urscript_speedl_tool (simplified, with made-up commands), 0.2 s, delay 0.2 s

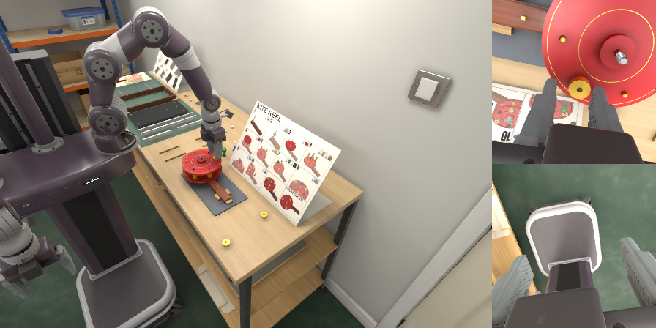R -494 656 335, 0 100 0, -80 0 -60, 94. L -117 630 834, 1 100 1, -63 0 78, 36. Base. Camera 755, 0 64 77, 100 0 0

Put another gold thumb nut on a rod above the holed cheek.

right: speedl(in_tool([0.000, 0.002, 0.000, 0.00, 0.00, 0.00]), a=5)
right: rq_move(0)
left: speedl(in_tool([0.163, -0.177, 0.040, -0.03, 0.00, -1.33]), a=5)
left: rq_move(142)
set_base([0.000, 0.000, 0.00])
